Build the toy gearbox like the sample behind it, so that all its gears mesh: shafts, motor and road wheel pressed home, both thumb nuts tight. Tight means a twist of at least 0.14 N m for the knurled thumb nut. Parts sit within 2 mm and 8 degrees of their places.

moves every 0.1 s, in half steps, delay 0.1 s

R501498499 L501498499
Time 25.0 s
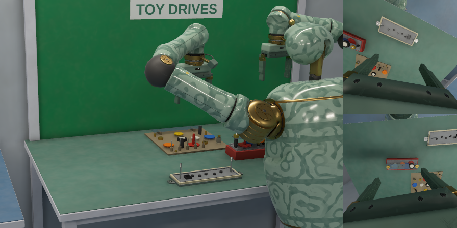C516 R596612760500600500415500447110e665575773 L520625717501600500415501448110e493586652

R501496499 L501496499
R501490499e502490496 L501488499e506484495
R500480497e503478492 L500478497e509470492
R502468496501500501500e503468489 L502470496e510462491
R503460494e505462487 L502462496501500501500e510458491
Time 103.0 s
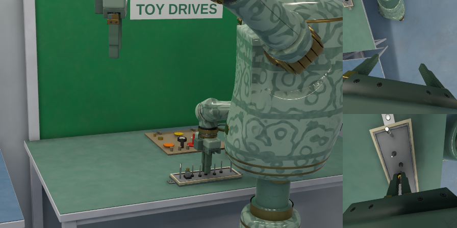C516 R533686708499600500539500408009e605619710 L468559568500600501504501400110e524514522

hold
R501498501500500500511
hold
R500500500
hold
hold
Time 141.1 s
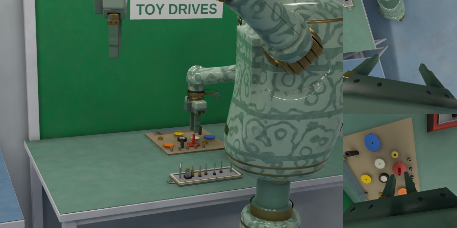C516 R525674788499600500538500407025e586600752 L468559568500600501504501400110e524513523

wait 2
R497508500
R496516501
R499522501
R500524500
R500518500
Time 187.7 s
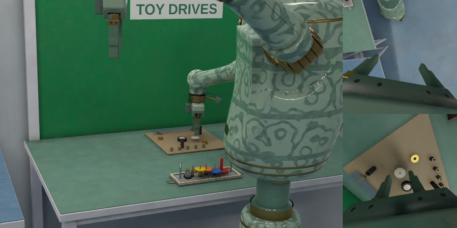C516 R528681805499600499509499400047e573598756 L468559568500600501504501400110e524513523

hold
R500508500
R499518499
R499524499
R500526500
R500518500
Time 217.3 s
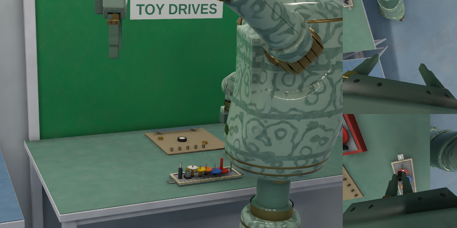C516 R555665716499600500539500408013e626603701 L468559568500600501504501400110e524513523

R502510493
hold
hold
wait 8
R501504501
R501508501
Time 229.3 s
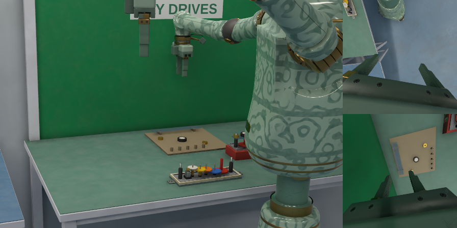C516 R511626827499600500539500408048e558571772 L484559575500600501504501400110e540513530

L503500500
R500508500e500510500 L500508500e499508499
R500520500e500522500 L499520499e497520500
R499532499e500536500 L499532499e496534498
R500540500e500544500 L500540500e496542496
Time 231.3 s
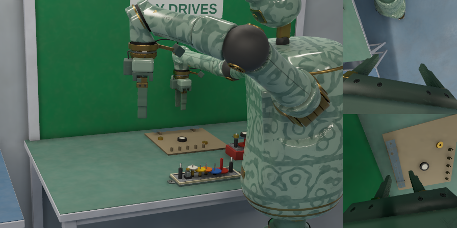C516 R511663827499600500538500408048e560608773 L484596575500600501504501400110e536549525

R503536500e504536504 L501538499e496538496
R501536499e506536503 L501534499e496538496
R500528500e506532503 L503526500e497534497
R500514500e504522504 L504514499e499522499
L503504500
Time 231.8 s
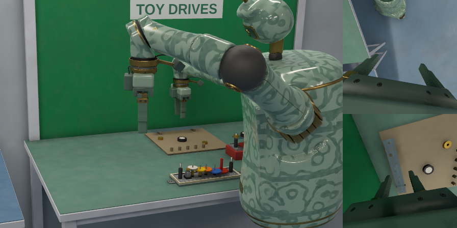C516 R511671827500600500538500408048e561617774 L484604575500600501504501400110e535558524

L503498500
hold
hold
hold
R498508507
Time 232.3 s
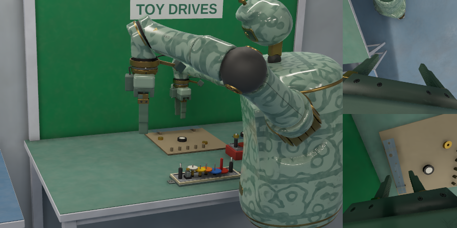C516 R511671827500600500538500408048e561616774 L484604575500600501504501400110e536558524

R497516514
R495526515
R498534513
R498528507
R500516503
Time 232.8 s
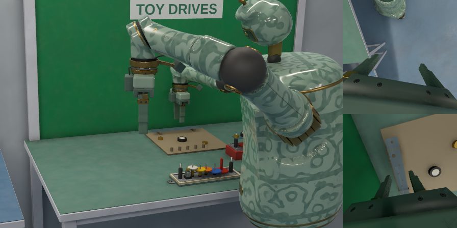C516 R510678830499600499538500408048e554619773 L484604575500600501504501400110e536558524

R500506500
hold
R500500500
hold
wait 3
R500512500
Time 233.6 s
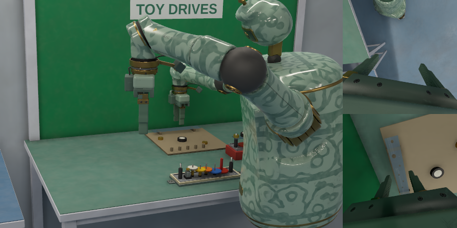C516 R510679831500600500538500408048e553619772 L484604575500600501504501400110e536558524

R499524499
R499536499
R500538500
R501530501
R501516501
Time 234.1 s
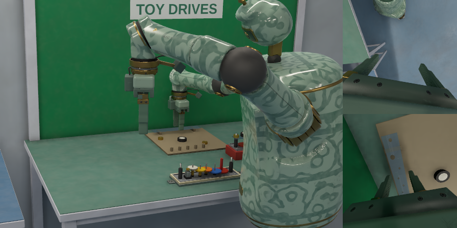C516 R510686830500600500538500408048e549622770 L484604575500600501504501400110e536558524

hold
hold
R500498500500500500460
R500498500500500500460
R501500499500500500461
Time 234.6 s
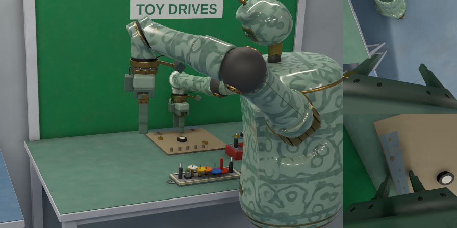C516 R510688830500600500539500408034e549622770 L484604575500600501504501400110e536558524

hold
hold
hold
R500494500
R500486500
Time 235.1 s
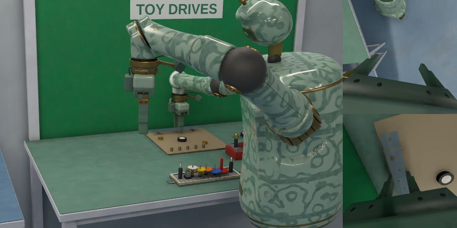C516 R510687830500600500538500408033e549622770 L484604575500600501504501400110e535558524

R500476500
R501470499
R500462500
R500456500
R501454499
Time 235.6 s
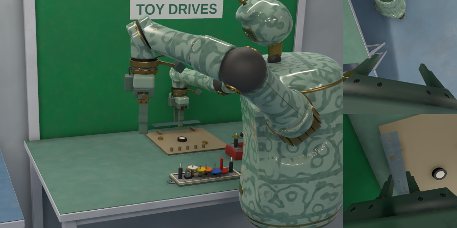C516 R510679830500600500539500408033e553619772 L484604575500600501504501400110e536558524

R503452500
R501452499
R500456497
R506476486
R511492474
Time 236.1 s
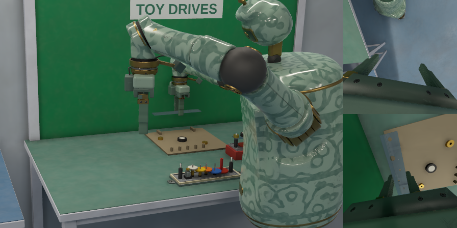C516 R510668829500600500538500408033e557615774 L484604575500600501504501400110e535558524

R513498467e550518501
R516498467e544526498
R516500467499500501500e540526496
R511500476
R507500490
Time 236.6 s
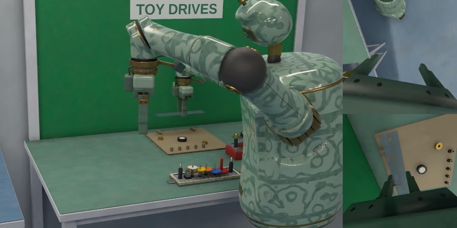C516 R514668822499600500539500408033e569620774 L484604575500600501504501400110e536558524

hold
hold
R500498500
R500494500 L503496500
R501486499e504484502 L503486500e504486502
R501474499e507468502 L503472500e506472503
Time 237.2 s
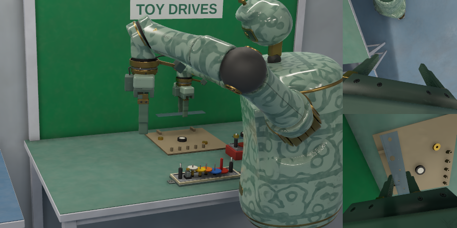C516 R514667821499600499538500408033e569619774 L484603575500600501504501400110e536557525

R501462499e504456502 L503460500e507462505
R503454500e504450502 L504454499e508456506
R500448500e506446503 L501450499e510454507
R500454500e504452502 L500456500e507460505
R501458499e504454502 L500458500e507460505
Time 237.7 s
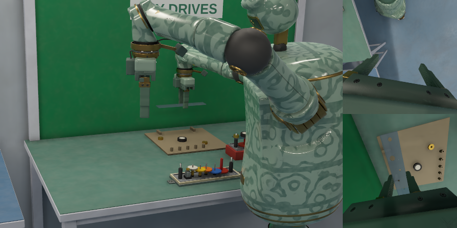C516 R514656821499600500538500408033e570606775 L485591575500600501504501400110e538546526

R500460500e504454502 L500460500e507460505
R501464501e504456502 L501464499e506462503
R500466500e503458500 L501466499e504464502
R500460500e503456500 L500462500e506462503
R501460499501500501500e504456502 L500462500e506462503
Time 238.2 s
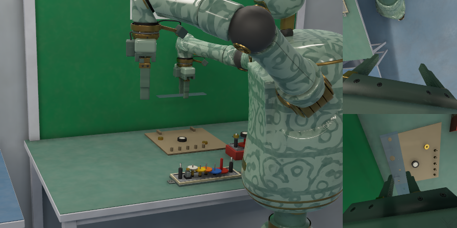C516 R514646821499600500539500408033e571594775 L485581575500600501504501400110e539535528

R500460500e504454502 L500460500e506460503
R500462500e500454500 L500462500e504460502
R500458500e500450500 L500460500e504460502
R501454499e500448500 L500454500e506456503
R503452500e499448501 L501454499e504454504
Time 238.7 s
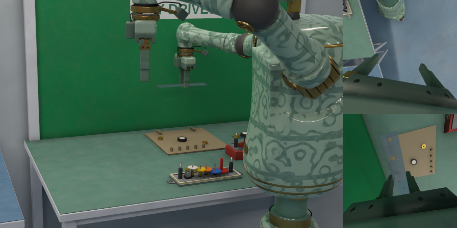C516 R514634821498600500539501408033e571580776 L485570575500600501504501400110e540524529

R503456500e497448500 L501456499e504456504
R500458500e497450500 L499460499e503458503
R500464500500500500500e496456498 L499466499e501460501
R500476500e496468498 L500478500e500472500
R500488500e497486500 L500488500
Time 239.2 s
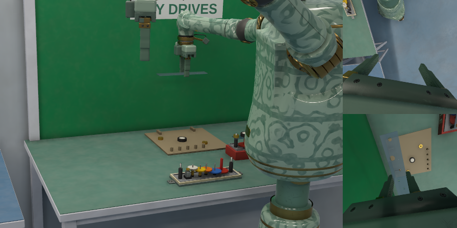C516 R514624821499600500539500408033e571568775 L484560575500600501504501400110e540513530

Re499496501
L500498500
hold
hold
R503500486
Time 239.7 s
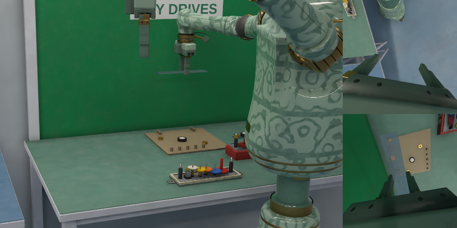C516 R514623821499600500538500408033e571568775 L484559575500600501504501400110e540513530

R504504472
R506508448499500499500e537524499
R510512428
R516514414
R520516403
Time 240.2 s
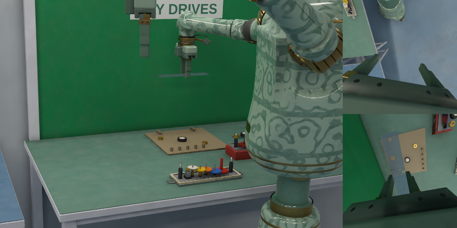C516 R516625809499600500538501408033e582575774 L484559575500600501504501400110e540513530

R520520395
R519522393
R519522393499500499500
R519524393
R517524395
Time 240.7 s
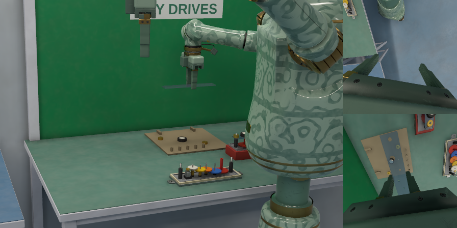C516 R522631781499600501538501407033e594583771 L484559575500600501504501400110e540513530

R517526395e519518488
R517528395e513518488
R517530395e507510493 L500500500
R517532395e502510496
R516532396e492512497
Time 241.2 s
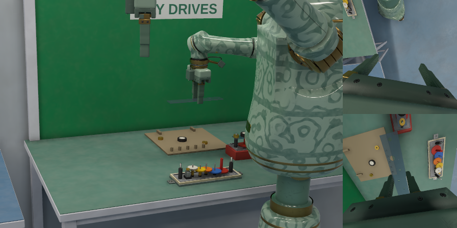C516 R527638754500600501538501407033e598586769 L484559575500600501504501400110e540513530

R514534397e482514498
R516538399e475518496
R517542400e471530489
R516546402e471548478
R515554407499502501500e480568461
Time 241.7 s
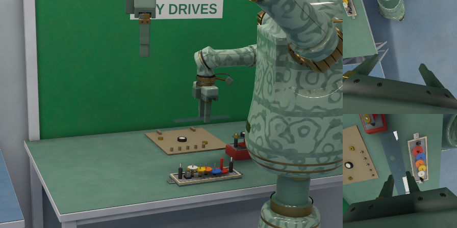C516 R532649727500600501538500407033e591593766 L484559575500600501504501400110e540513530

R514562414e491580446
R510572428e504576439
R508580447e513562440
R506570471e515540457
R503550489e512522475
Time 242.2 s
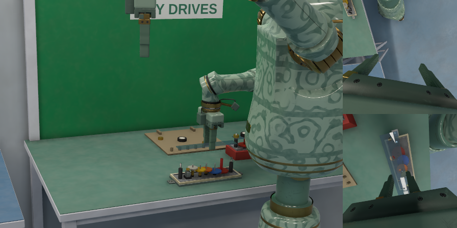C516 R535668708500600500537500407033e592610752 L484559575500600501504501400110e540513530

R501528499e506508489
R500514500e503504494
hold
hold
hold
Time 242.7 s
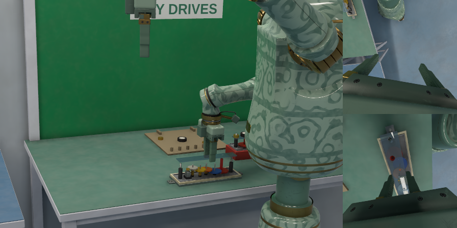C516 R535673707500600500537500407033e593612750 L484559575500600501504501400110e540513530

hold
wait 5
R500502500
R500506500499498499500
R499508499
R499508499500498500500
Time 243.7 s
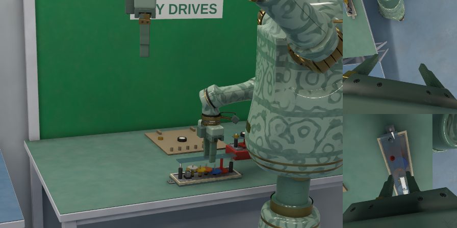C516 R535675708501600499538499407033e593612750 L484559575500600501504501400110e540513530

R499508499
R500508500
R501508499
hold
hold
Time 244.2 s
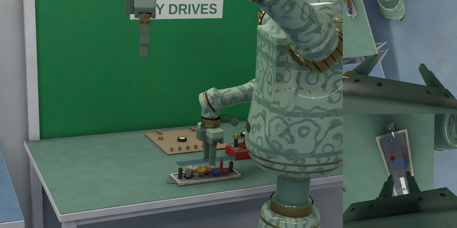C516 R535677707500600500538500408033e593613749 L484559575500600501504501400110e540513530

R500500500
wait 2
R500502500
R500506500
R500508500
R500508500
R501508501
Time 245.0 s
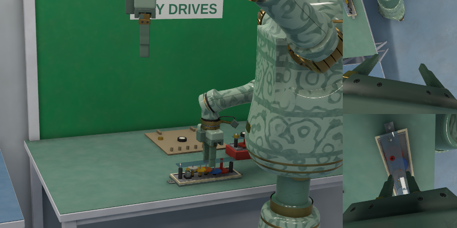C516 R535678707500600500538500408033e593613749 L484559575500600501504501400110e540513530

R501508501
R501506499
R501504499
R500502500
hold
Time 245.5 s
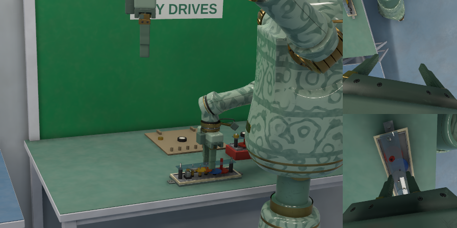C516 R535680707500600500538500408033e594614748 L484559575500600501504501400110e540513530

hold
hold
R500500500
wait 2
R503500503
R506500503
hold
R503500500
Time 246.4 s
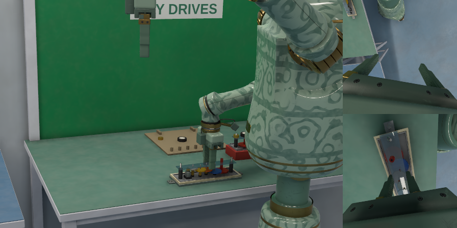C516 R535680708500600500538500408033e594613749 L484559575500600501504501400110e540513530

hold
hold
R504500499
R506500500
hold
R504500502
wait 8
R501500501500500500500
hold
hold
hold
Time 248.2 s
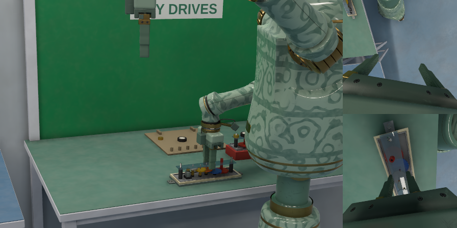C516 R535680708500600500538500408033e594613749 L484559575500600501504501400110e540513530

R500500500
hold
hold
hold
R500498500500500500510
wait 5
R503484500
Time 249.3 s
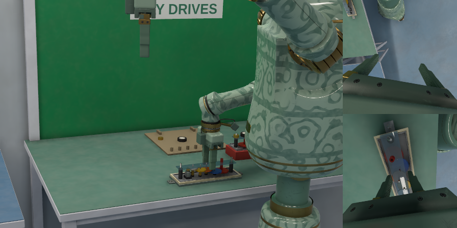C516 R535680708500600500538500408043e594613749 L484559575500600501504501400110e540513530

R504468504
R503456527
R503454551501498499500
R503468565500484497500
R503486571499472499500e506442548
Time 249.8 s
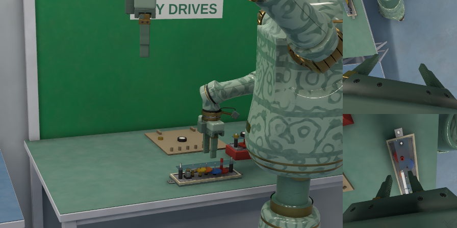C516 R536671717500600500543500410043e594604758 L484559575500600501504501400110e540513530

R501494572500466500500e510444540
R504496572500464500493e508444536
R504498572500464500500
R502500574500464500500
R501502572500464500500
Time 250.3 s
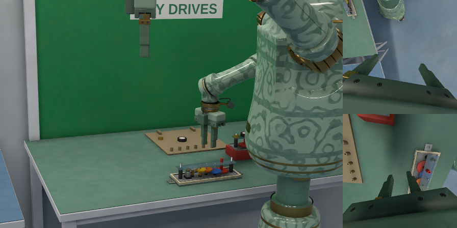C516 R536670737500600499570499428036e595588768 L484559575500600501504501400110e540513530

R503504571500464500500
R504504572501464501500e509470510
R504504572501464501500e511478506
R504506572500464500500e505482506
R503508571501464499500e501486504
